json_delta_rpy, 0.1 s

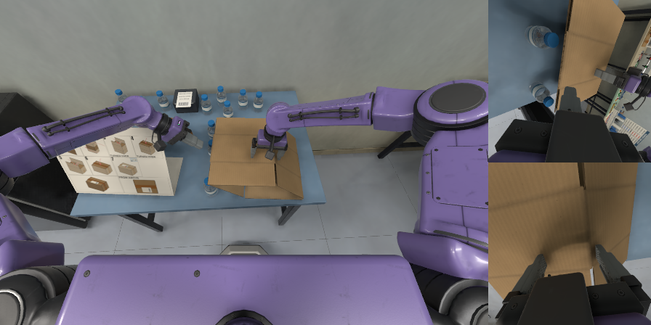R 500 -85 149, 0 10 -100, -4 -99 -10, 94. L 506 163 210, -2 -68 -73, -3 -73 68, 0. Base. Head 0 60. Camera 116 -1 756, 50 0 -87, 0 -100 0

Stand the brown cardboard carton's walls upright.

{"right": {"position": {"x": 0.0, "y": -9.0, "z": 17.0}}}
